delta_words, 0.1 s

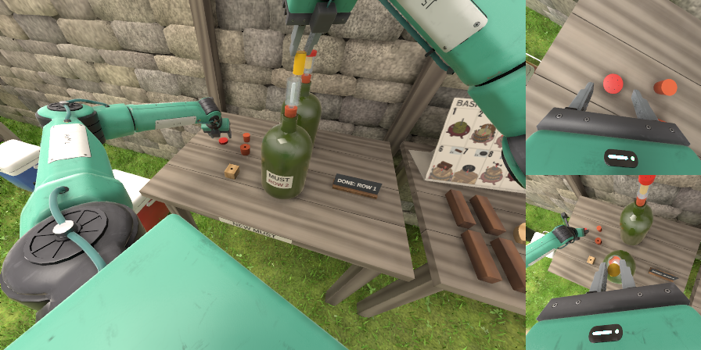R 83 111 486, -11 83 55, 98 1 19, 24. L -196 525 756, 0 86 51, 100 0 0, 72. Camera 579, 0 72 69, 100 0 0

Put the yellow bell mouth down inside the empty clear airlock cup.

R left 1 down 2 away 5 close 23 L down 3 away 3
